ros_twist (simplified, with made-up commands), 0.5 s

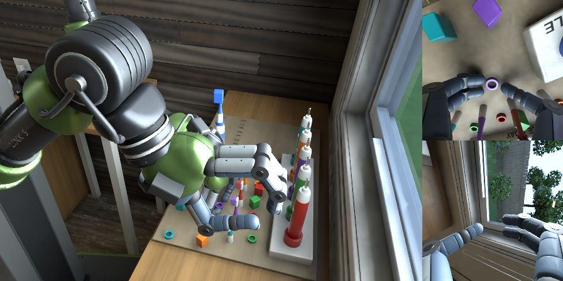R 501 -299 341, 89 -15 -43, 43 -3 90, 29, tips 0 -24 129, 12 23 131, -12 23 131. L 444 5 13, 1 0 -100, 59 81 0, 24, tips 0 21 130, 12 -20 130, -12 -20 131. Base. Camera 446 -545 623, -4 80 -60, 100 5 1

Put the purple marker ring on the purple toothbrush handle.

right_twist: {linear: {x: 0.000, y: 0.000, z: 0.000}, angular: {x: 0.00, y: 0.00, z: 0.00}}
right_gripper: {position: 0.030}
right_thumb: {thumb_x: 0.000, thumb_y: 0.000, thumb_z: 0.000}
right_index: {index_x: 0.000, index_y: 0.000, index_z: 0.000}
right_middle: {middle_x: 0.000, middle_y: 0.000, middle_z: 0.000}
left_twist: {linear: {x: -0.001, y: 0.001, z: -0.001}, angular: {x: 0.00, y: 0.00, z: 0.00}}
left_gripper: {position: 0.014}
left_thumb: {thumb_x: 0.000, thumb_y: -0.011, thumb_z: -0.001}
left_index: {index_x: 0.000, index_y: 0.009, index_z: 0.000}
left_middle: {middle_x: 0.000, middle_y: 0.012, middle_z: -0.002}
cmd_vel: {linear: {x: 0.000, y: 0.000}, angular: {z: 0.000}}
